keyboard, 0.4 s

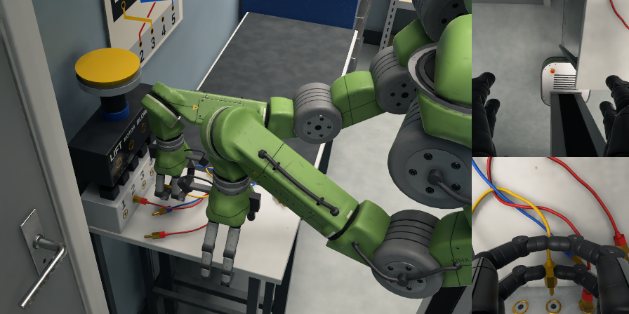R -110 893 855, 7 100 -2, -30 0 -95, 0, tips 19 -7 131, 18 4 130, -18 11 129, -18 -13 129. L 9 745 595, 0 100 0, 30 0 95, 126, tips 18 74 147, 18 -74 147, -18 -74 147, -18 74 147. Base. Camera 932, 2 67 74, 100 -3 0

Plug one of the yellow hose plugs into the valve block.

R> a7 f4 w2 thumb 0 1 -1
